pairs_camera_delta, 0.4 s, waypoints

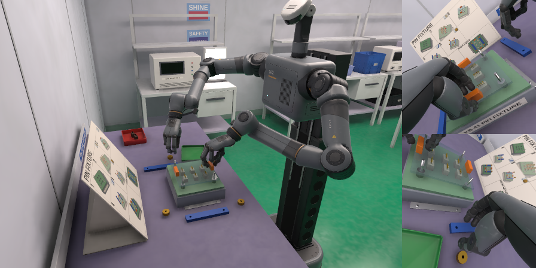R -120 65 1242, 1 90 44, -28 43 -86, 33, tips 16 22 124, 26 72 125, 6 72 125, -13 40 66. L 41 117 1089, -18 91 36, 93 4 37, 20, tips 17 -29 123, 25 -65 124, 6 -66 124, -13 -42 58. Camera 1521, 0 -90 -43

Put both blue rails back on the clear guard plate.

R: position x=-42 y=+38 z=-19 rotation rx=-0.3 ry=-21.8 rz=-10.6 grip=+1 thumb thumb_x=+0 thumb_y=+0 thumb_z=+0 index index_x=+0 index_y=+0 index_z=+0 middle middle_x=+0 middle_y=+0 middle_z=+0 ring ring_x=+0 ring_y=+0 ring_z=-1 | L: position x=-1 y=-13 z=-23 rotation rx=-0.3 ry=+5.7 rz=+1.6 grip=+14 thumb thumb_x=+0 thumb_y=+7 thumb_z=+0 index index_x=+1 index_y=-6 index_z=+0 middle middle_x=+0 middle_y=-6 middle_z=+0 ring ring_x=+0 ring_y=+1 ring_z=+7
